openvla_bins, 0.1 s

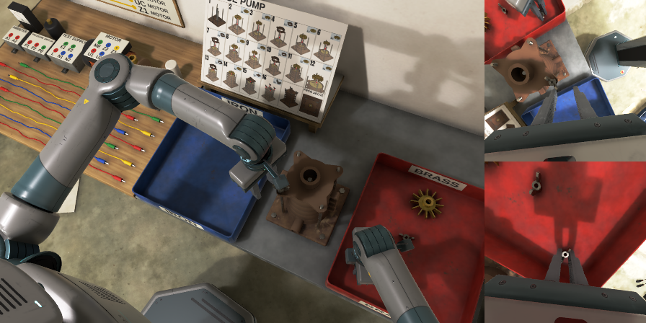R 312 284 1093, 12 42 90, -2 91 -42, 17. L 54 61 1000, 13 42 90, -72 66 -20, 42. Base. Camera 1980, -12 -42 -90

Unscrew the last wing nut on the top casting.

128 128 128 128 128 128 0 136 135 124 128 128 128 83 128 128 128
